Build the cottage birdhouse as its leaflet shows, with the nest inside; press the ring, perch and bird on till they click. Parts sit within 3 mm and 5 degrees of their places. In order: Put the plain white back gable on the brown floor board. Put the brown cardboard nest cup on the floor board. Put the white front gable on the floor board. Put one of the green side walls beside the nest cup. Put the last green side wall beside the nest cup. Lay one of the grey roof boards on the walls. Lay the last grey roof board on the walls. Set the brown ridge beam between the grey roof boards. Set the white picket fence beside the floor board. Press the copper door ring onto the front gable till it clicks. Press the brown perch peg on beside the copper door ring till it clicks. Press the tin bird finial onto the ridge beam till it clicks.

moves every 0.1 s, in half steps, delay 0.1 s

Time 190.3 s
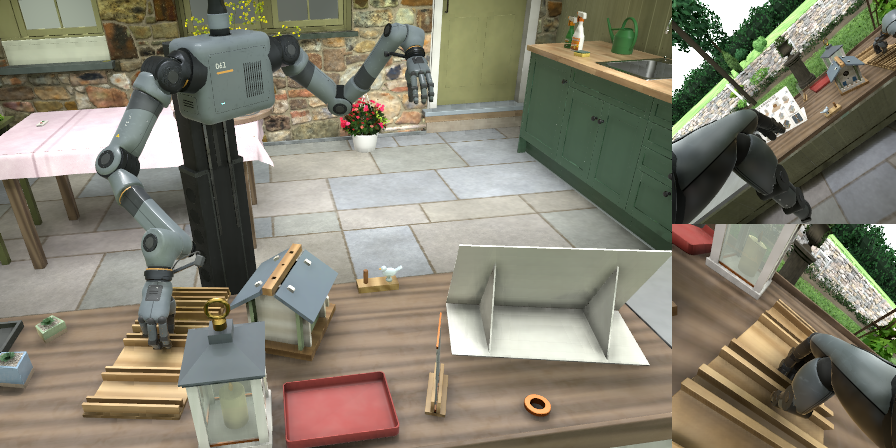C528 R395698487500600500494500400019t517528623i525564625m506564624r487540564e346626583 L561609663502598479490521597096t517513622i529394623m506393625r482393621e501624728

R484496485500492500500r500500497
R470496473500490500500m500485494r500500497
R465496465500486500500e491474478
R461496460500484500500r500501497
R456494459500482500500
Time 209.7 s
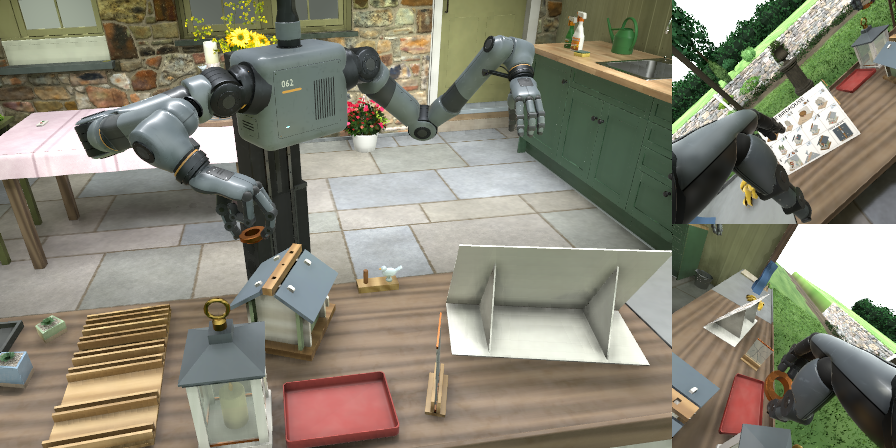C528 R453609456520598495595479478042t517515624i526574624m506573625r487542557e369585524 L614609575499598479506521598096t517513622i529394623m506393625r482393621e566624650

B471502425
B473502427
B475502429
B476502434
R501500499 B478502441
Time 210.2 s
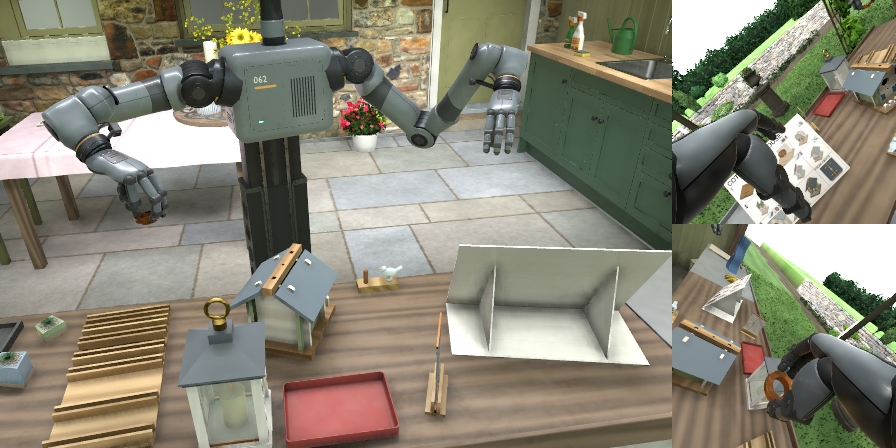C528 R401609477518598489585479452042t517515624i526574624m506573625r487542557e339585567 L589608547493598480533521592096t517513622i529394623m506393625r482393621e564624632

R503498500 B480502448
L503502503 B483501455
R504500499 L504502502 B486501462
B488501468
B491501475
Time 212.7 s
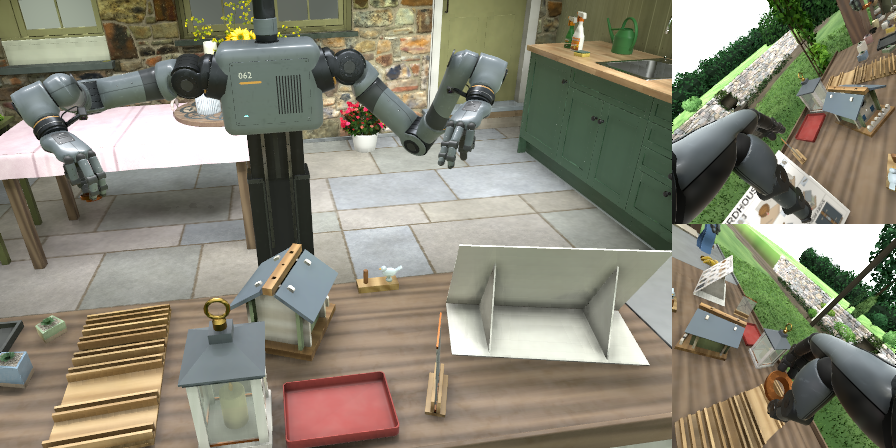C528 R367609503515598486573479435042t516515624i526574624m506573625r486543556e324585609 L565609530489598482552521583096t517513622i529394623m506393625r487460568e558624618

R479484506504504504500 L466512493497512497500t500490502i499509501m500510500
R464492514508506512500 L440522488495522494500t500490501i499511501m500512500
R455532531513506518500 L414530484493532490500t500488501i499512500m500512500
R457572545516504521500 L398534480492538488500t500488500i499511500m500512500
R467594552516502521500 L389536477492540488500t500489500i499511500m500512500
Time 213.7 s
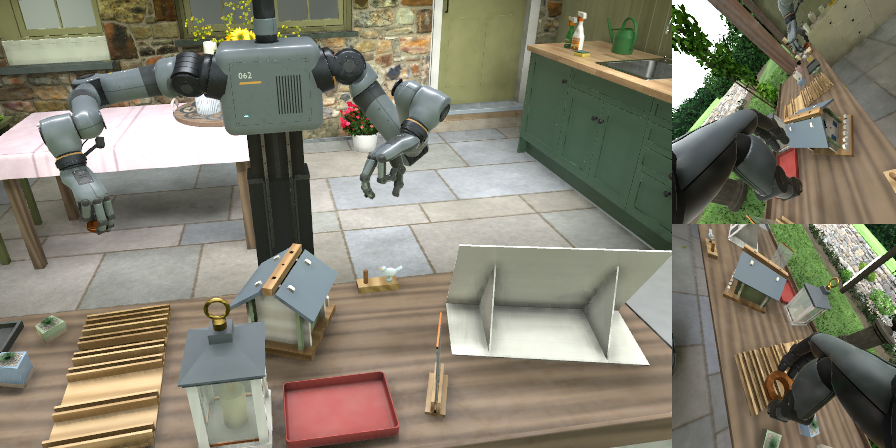C528 R356641523483598505573516434042t516515624i526574624m506573625r486543556e324584620 L520625520493597475592516537049t517485624i527420625m506419624r487460566e550630612

R553598552509482530500 L389540477491540490500t500493499i500504499m500504499r500500501e475502458
R564592549506478530500e497484464 L389538477491540490500t499500500i500501500m500501500e471498453
R576586547502474531500e504540466 L389538477491542490500t499500500e470496449
R589576543497472532500e515598475 L393538478491540490500t500502500e465494448
R602566540494468532500e527616467 L398536480491538490500
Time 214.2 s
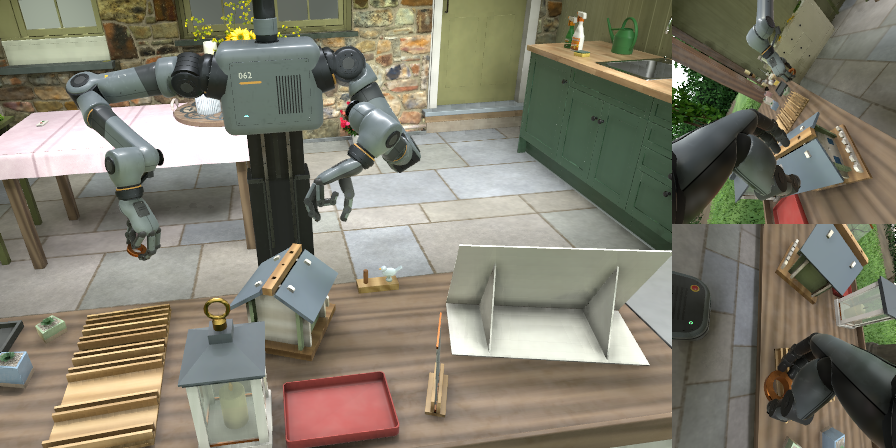C528 R372666537454588504576542450042t517515624i526574624m506573625r486543556e324583614 L489635513492595470600507498044t516483624i526423625m506423624r487460567e543630599

R610554534490464534500e540616458 L410530482492532491500
R618542528486462532500 L434522487495524494500
R623530525483460532500 L459514491496516496500
R625518524480460529500 L483506496
R624508519478460526500
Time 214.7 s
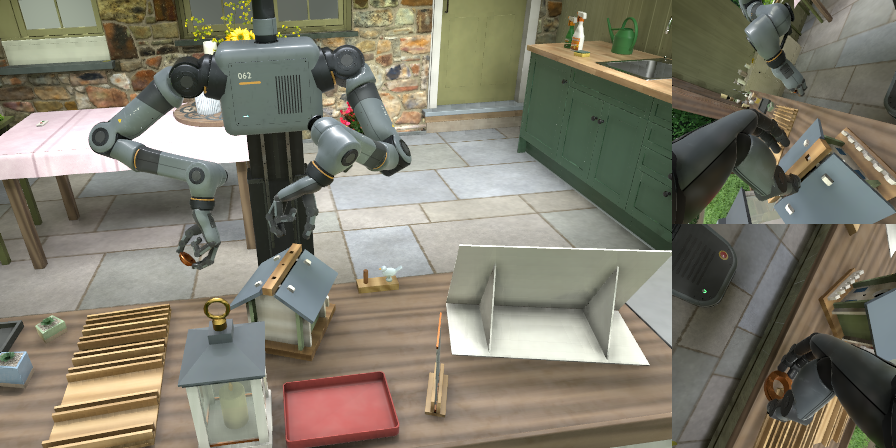C528 R402677544433569474574560469042t517515624i526574624m506573625r486543556e337615603 L471642509492594467596500474044t517483623i526423625m506423624r487460567e535627588

R624502517475460523500
R620496515474460522500
R618492514472460520500
R620488509470460517500
R617486506468462516500
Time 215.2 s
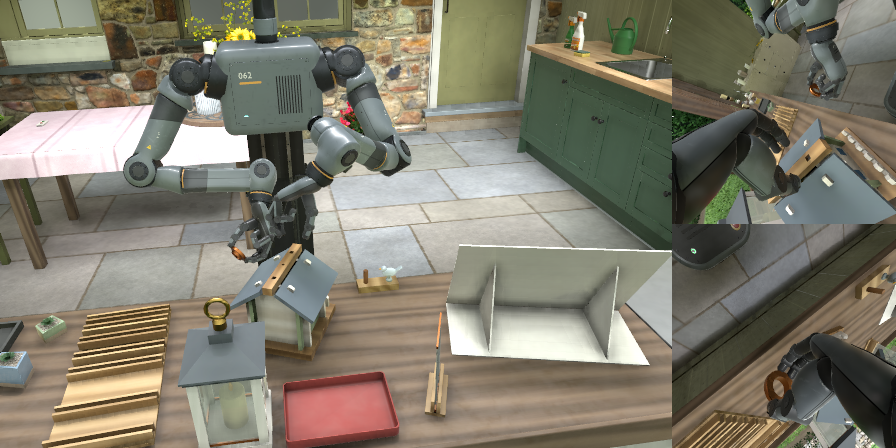C528 R435675548438543434569569480042t517515624i526574624m506573625r486543556e360633591 L471642509491594467597500474044t517483623i526423625m506423624r487460567e535627588

R615486498467460514500e584514453
R611490485465460513500e577502448
R599500463468462510500
R583512434474466507500
R559520413480474505500
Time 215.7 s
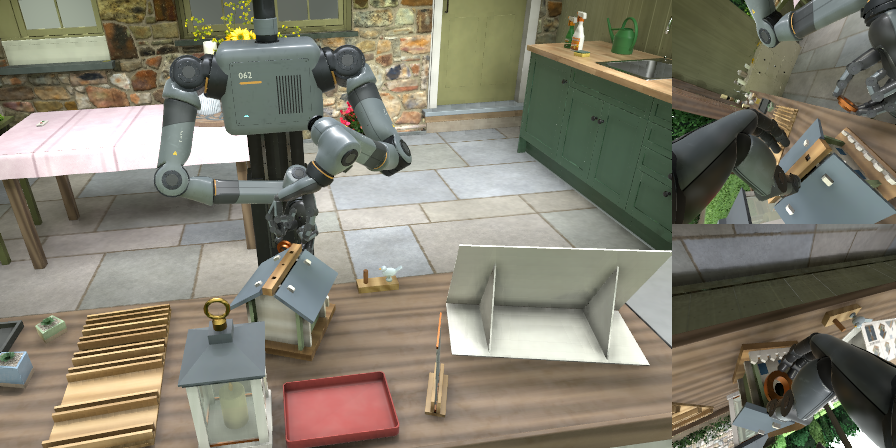C528 R466672542463511408568571481042t517515624i526574624m506573625r486543556e383637579 L471642509491594467597500474044t517483623i526423625m506423624r487460567e535627588

R532524411487482501500
R513524423494490500500
R504518445497494500500
R500510467
R499504484
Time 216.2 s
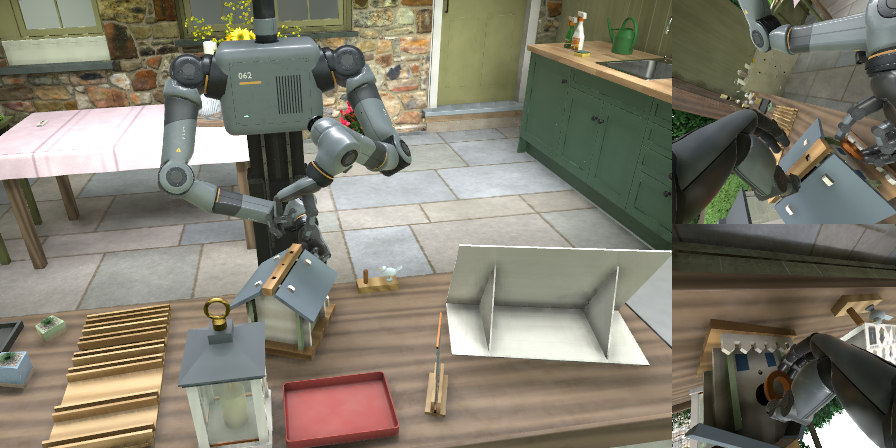C528 R474677523474500403568571482042t517515624i526574624m506573625r486543556e389633571 L471642509491594467597500474044t517483623i526423625m506423624r487460567e535627588

R499502496
hold
hold
hold
L494520500500504500500
L489540497501506501500
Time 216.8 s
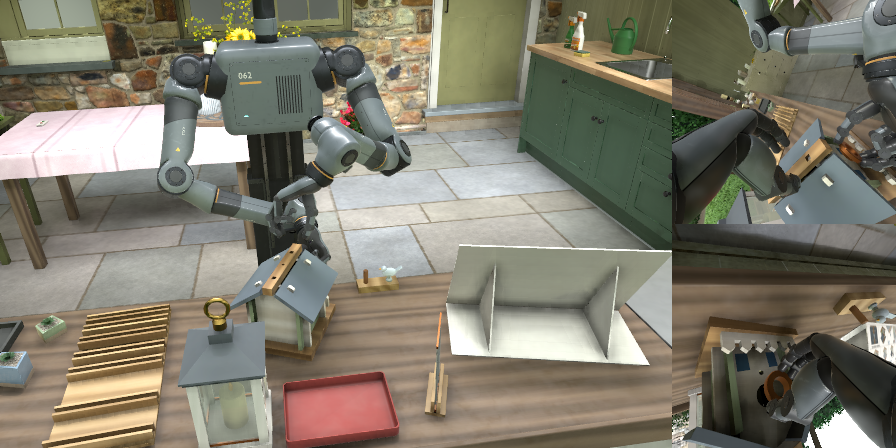C528 R474677522475501403569571482042t517515624i526574624m506573625r486543556e388632570 L471642509491594467596500474044t517483623i526423625m506423624r487460567e535627588

L490546498
L493542498
L497538500
L499530501
L501516501501502499500
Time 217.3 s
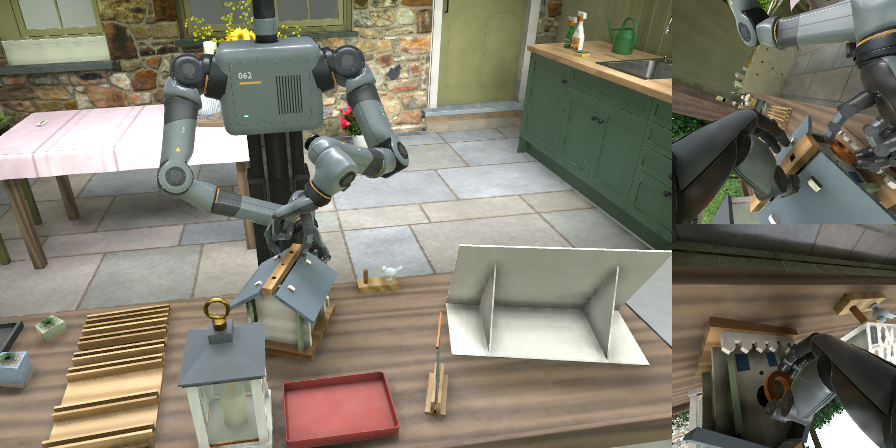C528 R474678522474501403569571483042t517515624i526574624m506573625r486543556e388632570 L469654509490594468596501472044t517483623i526423625m506423624r487460567e533629590

hold
L500500500500500500500
hold
Lt500497500i500503500m500503500
Lt500495500i499505500m500505500
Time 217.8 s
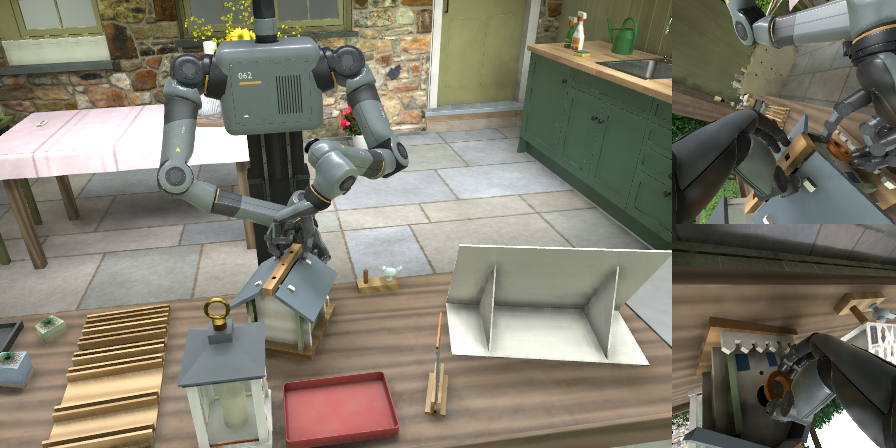C528 R474678522474501403569571482042t517515624i526574624m506573625r486543556e388632570 L469655509490594469596501471044t517483623i526423625m506423624r487460567e533630590

Li499505500m500505500
Lt500496500i499506500m500505500
Lt500497500i500501500m500505500
Lt500497500m500505500
Lt500497500m500505500
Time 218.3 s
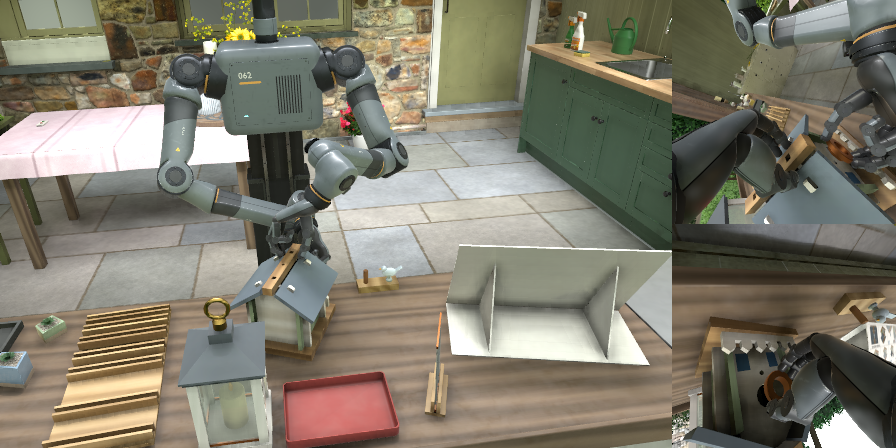C528 R474677522474501403569571482042t517515624i526574624m506573625r486543556e388632570 L469655509490594469596501471032t517478623i526428625m506430624r487460567e533630590

Lt500497500m500505500
Lt500496500m500505500
Lm500499500
Lt500496500m500499499
Lt500497500
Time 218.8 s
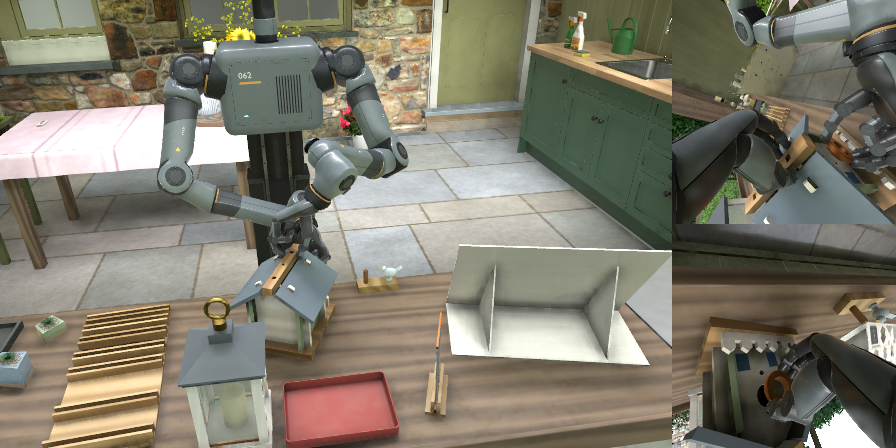C528 R474677522474501403569571482042t517515624i526574624m506573625r486543556e388632570 L469655509490594469596501471025t517472623i526428625m506434625r487460567e533630590

Lt500497500
L500504500t500496500
L500510500t500495499i500505499m500503499r500500499
L500516500r500500498
L500522500r500500497
L501524499
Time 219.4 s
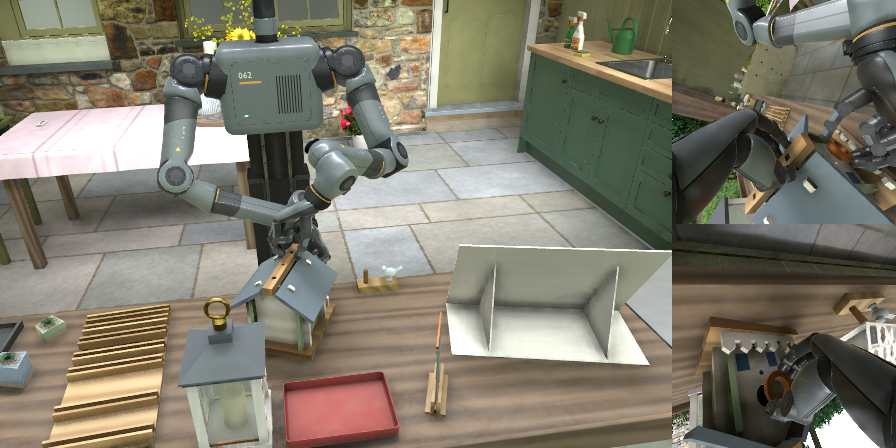C528 R474677522474501403569571482042t517515624i526574624m506573625r486543556e388632570 L468655509489594468596501471023t516470624i526428625m506434624r487460566e533630590

L503528497
L503528497
L503530497
hold
L504532499
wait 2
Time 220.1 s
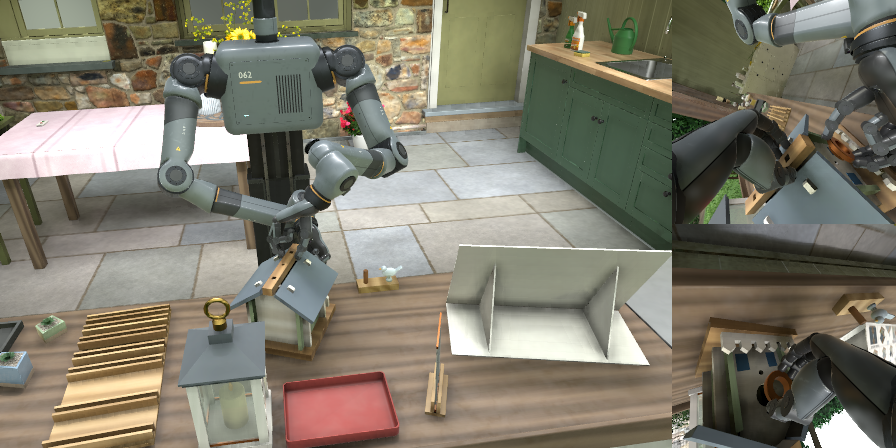C528 R474677523475501403569571482042t517515624i526574624m506573625r486543556e388632570 L468655509489594467596501471023t516472624i526428624m506435624r487460564e533630590

hold
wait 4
R499502490504504499500
R498500486511510498500
R499498482516516496500e511500498
R499498479520518495500
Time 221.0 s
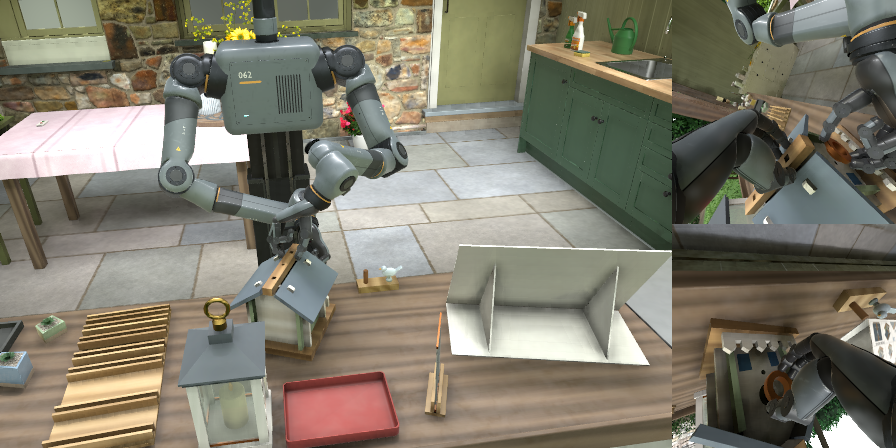C528 R474677521470506405569571482042t517515624i526574624m506573625r486543556e389632570 L468655509489594467596501471024t515472623i526428624m506435624r487460564e533630590

R498498477520518495500
R498500480517518495500
R498500486513512496500
R498500489509508498500
R499500487
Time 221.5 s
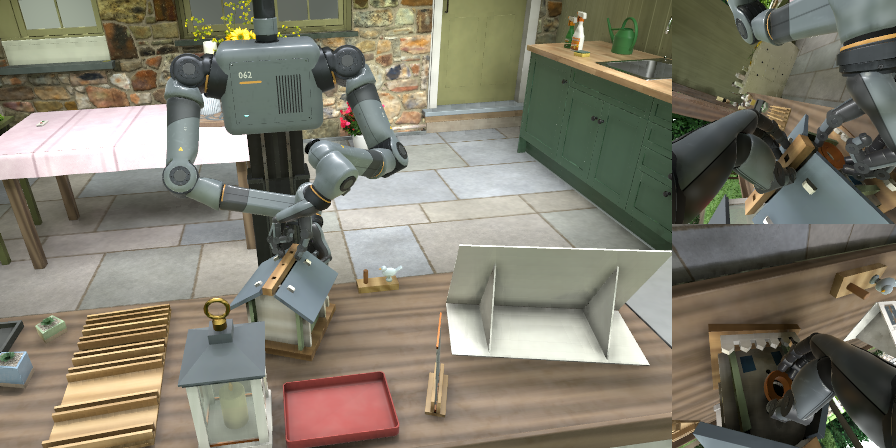C528 R473677518457521412569571483042t517515624i526574624m506573625r486543556e393633570 L468655509489594467596501471024t515472623i526428624m506435624r487460564e533630590

R502500487
R502500487
R503500489
R502500490499498501500
R500500492494494503500
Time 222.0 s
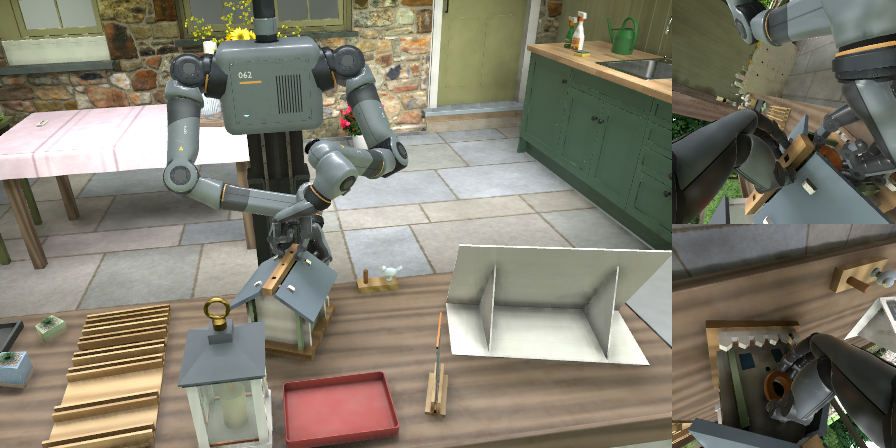C528 R473676516456521413569571483042t517515624i526574624m506573625r486543556e393633570 L468655509489594467596501471024t515472623i526428624m506435624r487460564e533630590

R498504491487486504500
R495506491481480503500 L503532497
R493508490480478505500t500522496m500491498
R492510488483480505500
R493508490490488504500
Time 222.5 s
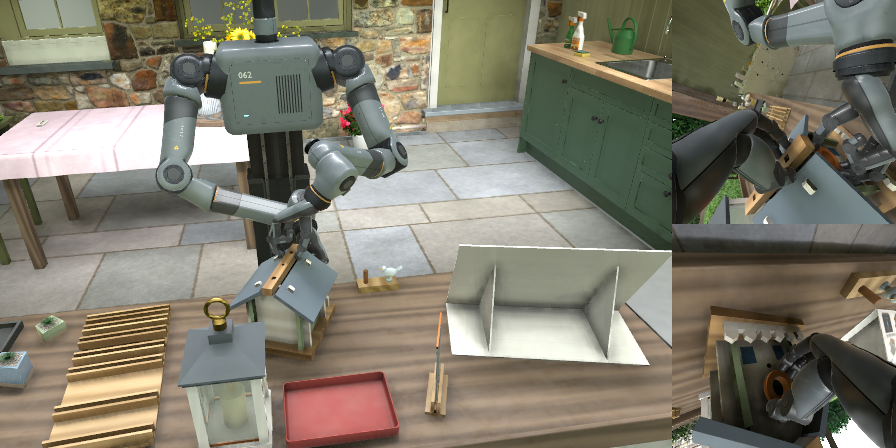C528 R472677515469507405569570483042t517515624i526574624m506573625r486543556e389631568 L468655509489594467596501471024t515472624i526428624m506435624r487460564e533630590

hold
R499504490
R498504489
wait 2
Rt500511499i500494499m500495499
R498504491t501500500i500499500m500499500
Rt500499500i500501500m500501500
R498502491t500499500i500502500m500502500 L504534496
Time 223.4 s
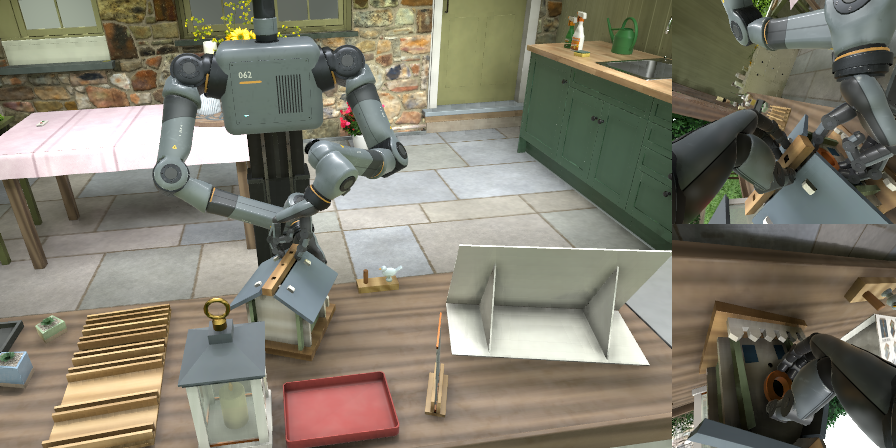C528 R472677515473503404569571483043t517514624i526574625m506573625r486543556e387630568 L468655509489594467596501471024t514472623i526428624m506435624r487460564e533630590

R497502494t500499500i500502500m500503500
Rt500498500i500503500m500503500
Rt500494500i501508500m500510500r500498504
R499504496t500496500i501508500m500511500r500497506
R500502500500500500500i500505500m500510500r500498507
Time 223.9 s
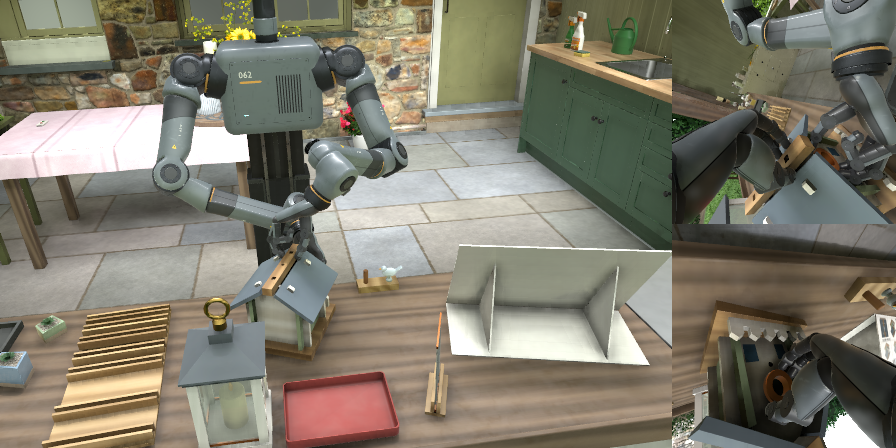C528 R471677515473503404569571483051t517511624i526579625m506578625r486542557e386630568 L468655509489594467596501471024t514472623i526428624m506435624r487460564e533630590

R503502503t500501500i500501500m500504500r500499506
R504504507m500499500r500500504
R505504509t500504500i500497500m500497500r500500503
R505502506t500504500i500496500m500495500
R504502502m500495500
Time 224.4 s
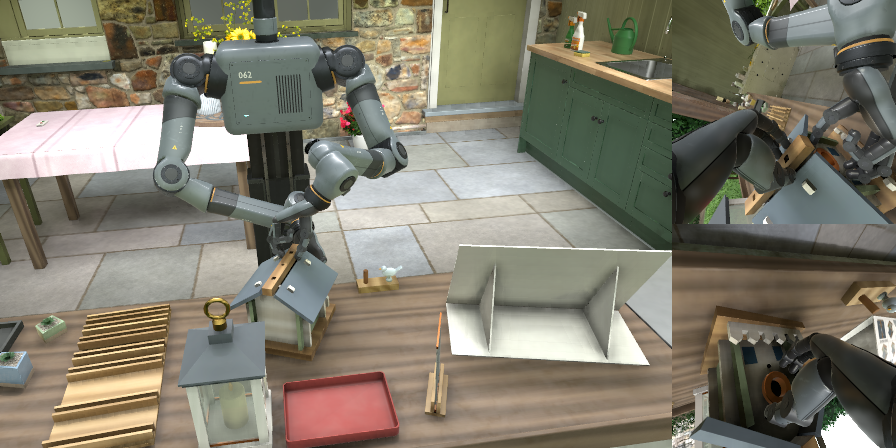C528 R472677518473503404569571483058t517510624i527583625m506585625r487540566e386631569 L468655509489594467596501471024t514472623i526428624m506435624r487460564e533630590

Rt500504500i500498500m500497500
Rt500501500m500498500
R500504494t500504500i500497500m500497500r500500499
Rt500501500i500498500r500500501
Rt500506500i499493500m500493500r500500501
Rt500511500i499488500m500488500
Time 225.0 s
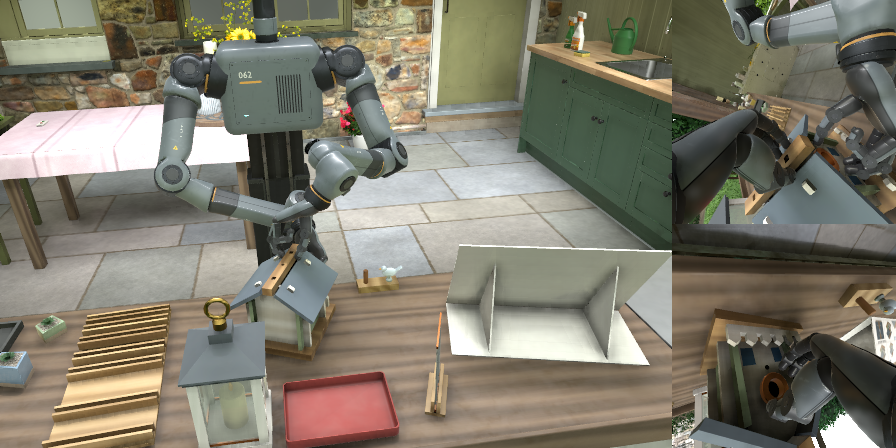C528 R472677518473503404569571483046t517516624i526578625m506578625r487540567e387631569 L468655509489594467596501471024t514472623i526428624m506435624r487460564e533630590

Rt500511500i499488500m500488500
Rt500505500i499494500m500494500r500500499
Rt500504500i500497500m500497500
Rt500504499i500497499m500497499
Rt501512497i499493498m500493497r500500497
Rt500502500i500499500m500499500r500500501
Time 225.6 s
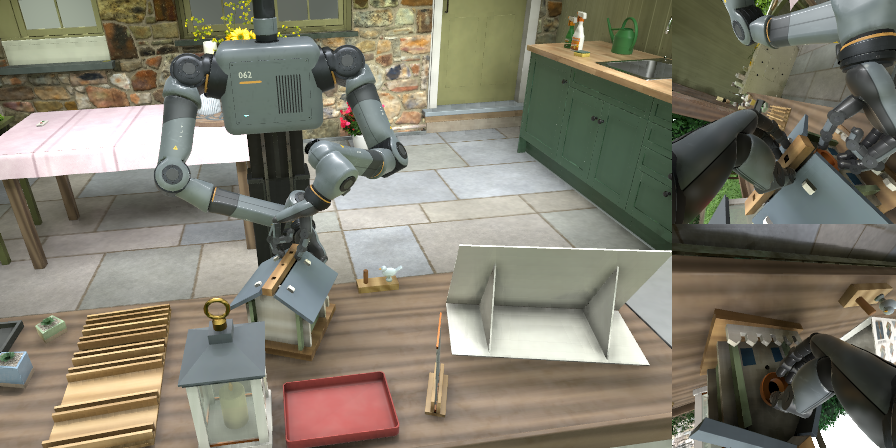C528 R472677518473503404569571483021t517528624i525565625m506565625r487540566e387631569 L468655509489594467596501471024t514472623i526428624m506435624r487460564e533630590

Rt500498501i500503501m500502501r500500501
hold
Ri500502500
hold
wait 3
R500506492
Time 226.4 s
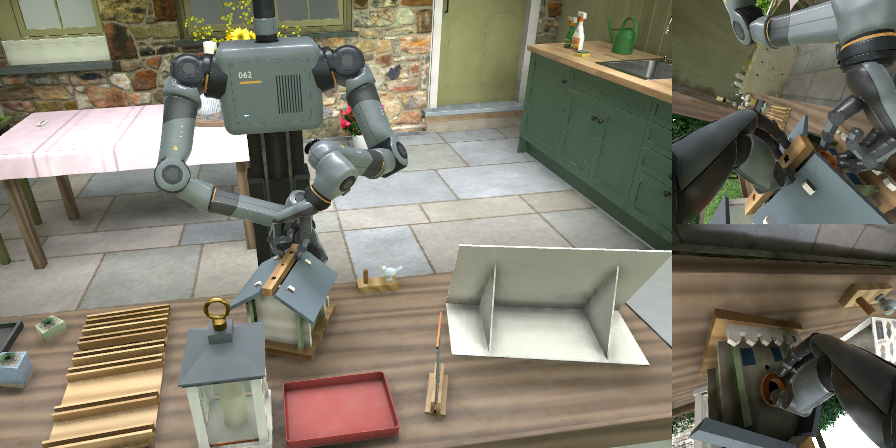C528 R472677518473503404569571483020t517529624i525565624m506565625r487540567e387631569 L468655509489594467596501471024t514472623i526428624m506435624r487460564e533630590

R500506489
hold
hold
R500504494
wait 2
R499504490
R498504486
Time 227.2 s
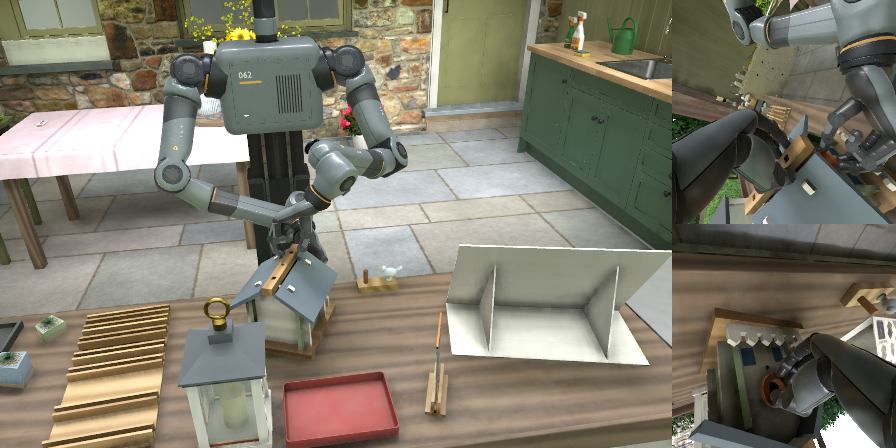C528 R472677518473503404569571483020t517529624i525565624m506565625r487540567e387631569 L468655509489594467596501471024t514472623i526428624m506435624r487460564e533630590

R496504484
R498504483
R495504480
R494504476t499500500
R494504473
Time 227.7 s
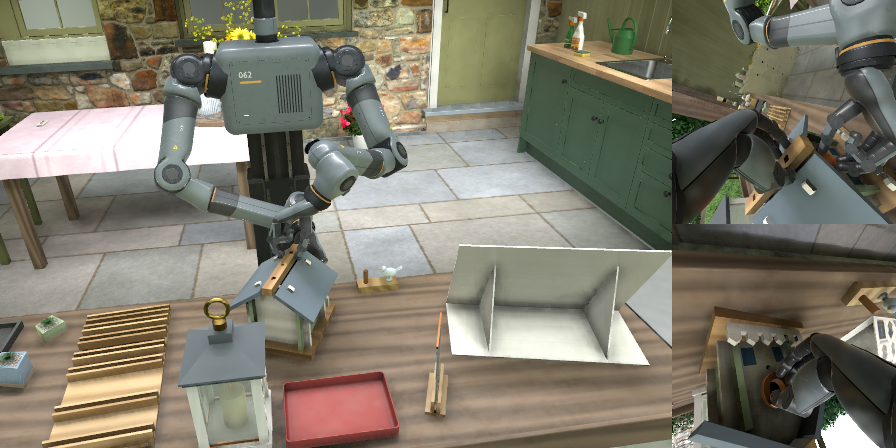C528 R472677517473503404569570483020t517528624i525565624m506564624r487540567e387631569 L468655509489594467596501471024t514472623i526428624m506435624r487460564e533630590

R491504470i500501501
R500504492
R500504494
hold
hold
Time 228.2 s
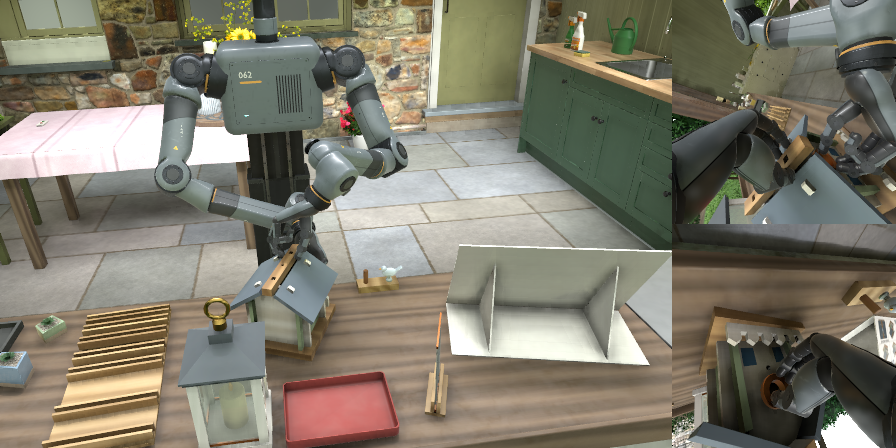C528 R472677517472503404569571482020t516528624i525565625m506565625r487540567e387631569 L468655509489594467596501471024t513472623i526427625m506435624r487460564e533630590

hold
hold
R501502501t501500500
R504502507i500499499
R503502506 L503534497
hold
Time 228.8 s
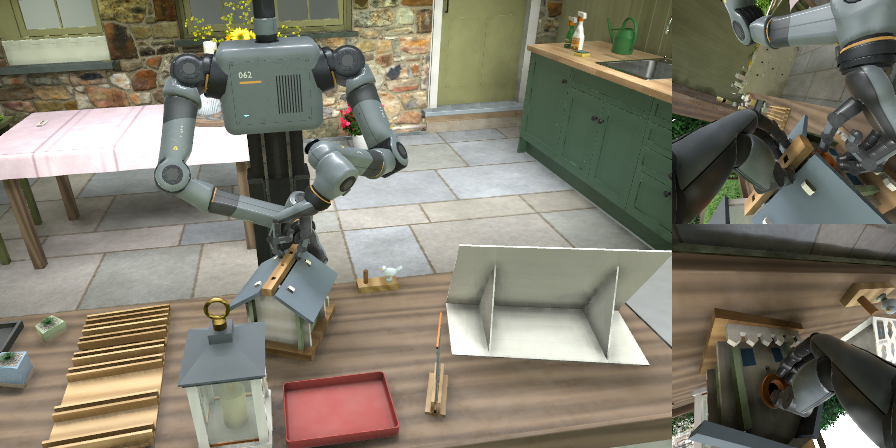C528 R472677518473503404569571483020t517529624i525565625m506565625r487540567e387632569 L468655509489594467596501471024t513472623i526427625m506435624r487460564e533630590

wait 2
L504530496
R502504496 L504528496
Lt504497499i500504500m500499500r500500501
Lt503502500i500502500m500495501r500500502
Lt503506500i500501500m500493501r500500503
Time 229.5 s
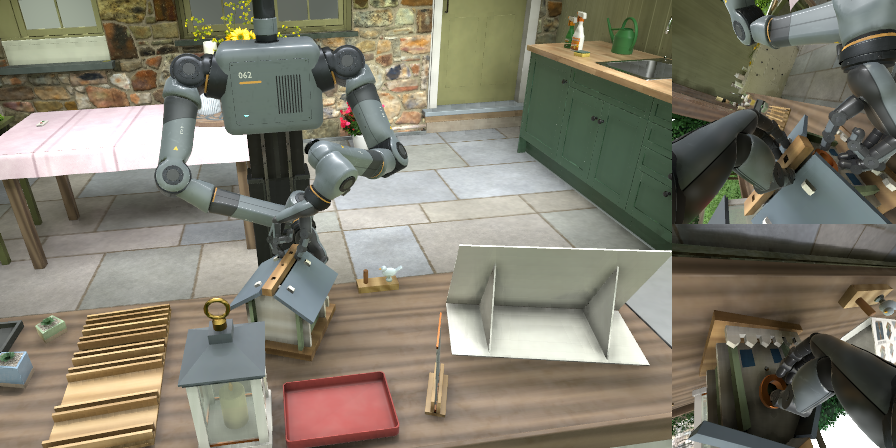C528 R472677519473503404569571483020t517529624i525565624m506565625r487540567e387632570 L468655509489594467596501471024t513472623i526427625m506436624r487460564e533630590

Lt503506501m500494501
Lt504505500
R501502499 L506522497t503505500i500501500m500497500
R508502517 L506506497t503505500i500499500m500496500
R512500543 L504486496t502504500m500497500
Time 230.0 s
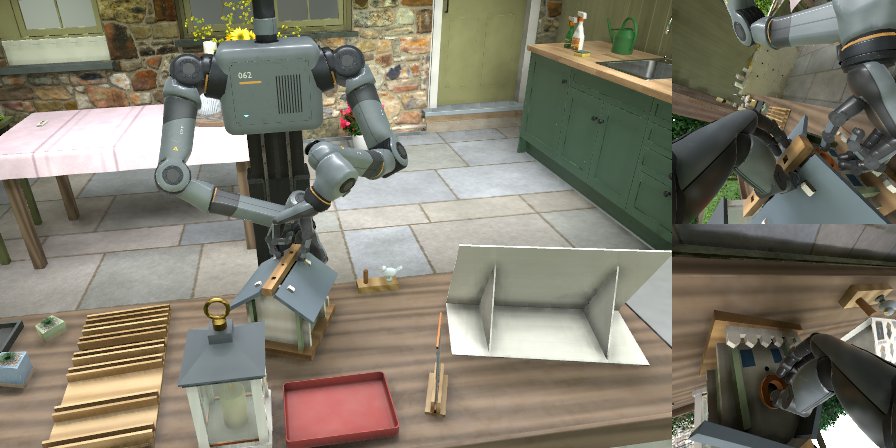C528 R472677519472503404569571483020t517529624i525565624m506565625r487540567e387632570 L468656509488594468596502471037t517480623i526426624m506428625r487460567e533630590

R517496569503500500500 L502462496t500501500
R515486587503502497500 L501444501499498499500t499497500i500502500m500503500
R496466593508506488500e490516528 L516444515503490500500t498495500i500504500m500505500
R470446577514512479500e464508525 L536456527508478500500t499495500i500504500
R446430527520520468500e438496519 L556494541514466501500i500501500
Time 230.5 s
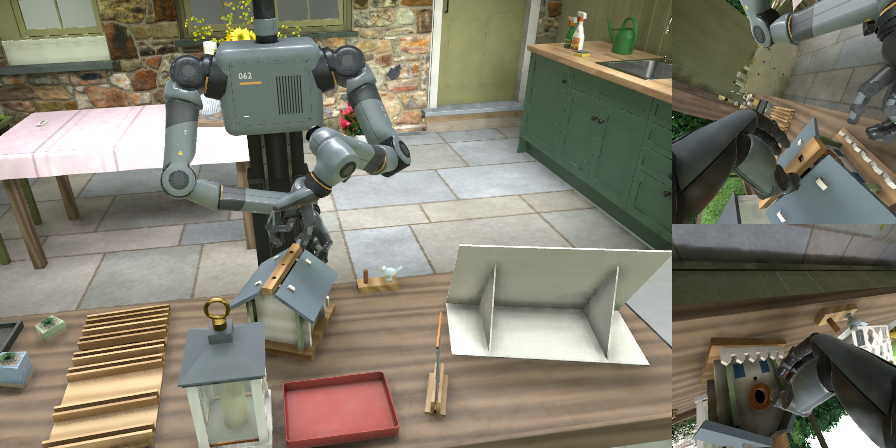C528 R474673537471508405571568484020t517529624i525565624m506565625r487540567e387636576 L470646510491595469597501474036t517480623i526427624m506428625r487460567e535628589

R430422480526524460500 L574528548518456502500t501488498i500505499m500506498r500500498
R422424447527526459500 L581550553518452502500t500499500i500500501m500501500r500499500
R425428433526524460500 L581556553518452502500t500493499i500504500m500504499r500500499
R427430426527524459500 L581560553520454501500t499504501i500499501m500497501r500500501e514524598
R427432426529526457500 L577562551517454501500
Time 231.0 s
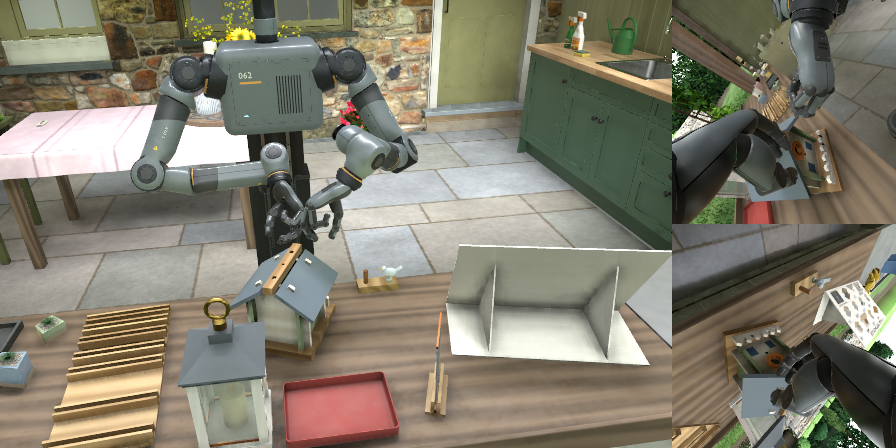C528 R456655532462542418588545482020t517529624i525565624m506565625r487540567e367631579 L490652524499598482599504514025t517473623i526431625m506432624r487459566e543634610

R424434429527526456500 L574566548517456501500i500498500
R419432433527526456500 L572570546517460501500
R413434444529524457500 L561566539514466501500
R404434455527524459500 L547560530511472500500
R397434467526524460500 L529546520507484499500
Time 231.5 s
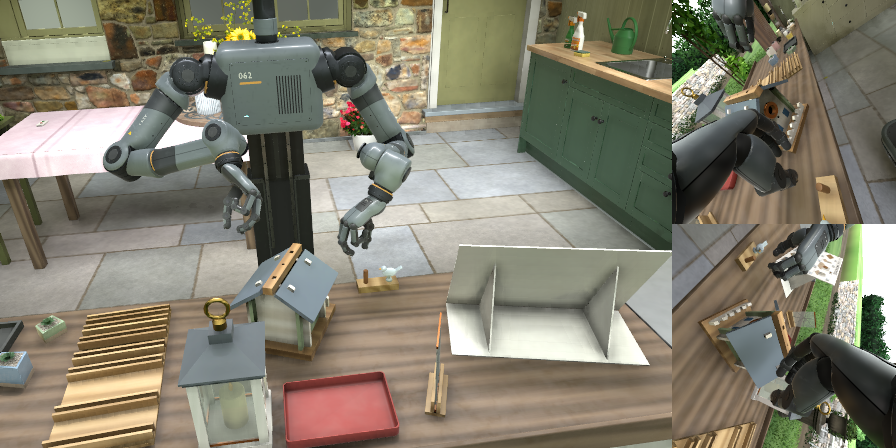C528 R435637515470577443594514469020t517529624i525565624m506565625r487540567e350622584 L509670537501600498586500552029t516476624i526430625m506430625r487460567e544637634

R395436477524522461500e458478549 L515532511504492499500
R393440484523520466500e471488551 L506516503
R390444490523520468500e478492547 L501506501
R388448494520518471500e487496539 L500500500
R387452492518516472500
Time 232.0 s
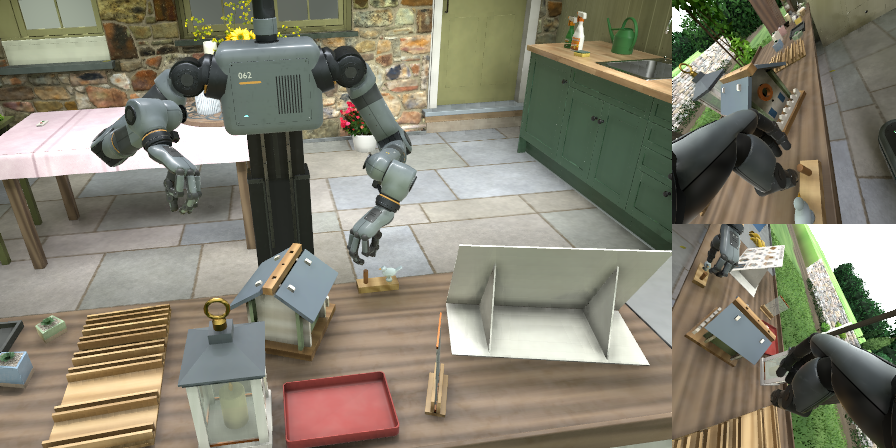C528 R407621510491594467587491451020t517529624i525565624m506565625r487540567e340616597 L514677540501600502581498559030t516476624i526430625m506430625r487460567e543637638

R386456491518516475500
R386462488518516475500
R395472480516512479500
R408480473512510484500
R432490476507506490500
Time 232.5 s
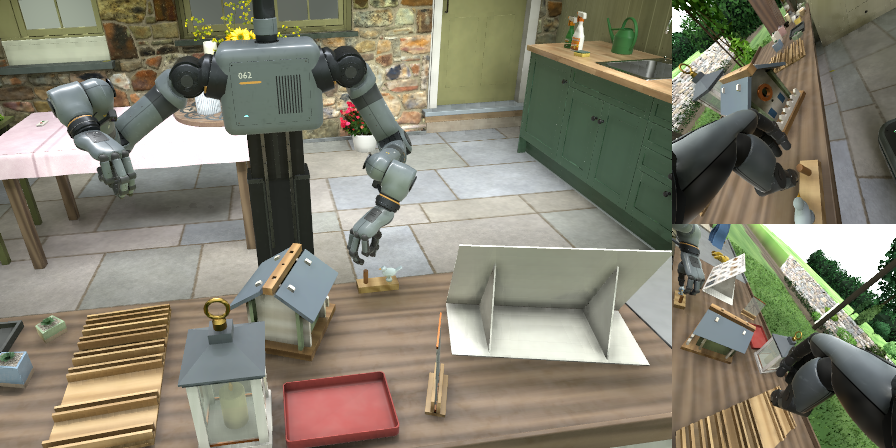C528 R378610507511598483576481438020t517529624i525565624m506565625r487540567e338615601 L513677540501600502581498559030t516476624i526430625m506430625r487460567e543637638

R458498481504504496500
R482500489
R496500498
R500500500500500500500
hold
